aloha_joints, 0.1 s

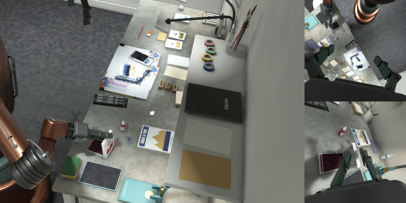R joints 19 84 -77 130 -30 -64 -125, 467 -401 118, 82 -17 -55, 39 -52 76, 34. L joints 115 26 -56 81 113 -111 88, 502 -95 569, 0 0 -100, 0 100 0, 138. Torso joints 434. Camera 37 -1219 1355, 44 53 -73, 83 -54 11
[2.011, 0.459, -0.980, 1.413, 1.967, -1.937, 1.531, 1.00, 0.330, 1.465, -1.342, 2.266, -0.516, -1.121, -2.177, 0.25, 0.434]

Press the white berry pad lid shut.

[2.011, 0.459, -0.980, 1.413, 1.967, -1.937, 1.531, 1.00, 0.357, 1.572, -1.309, 2.311, -0.341, -0.904, -2.106, 0.25, 0.434]
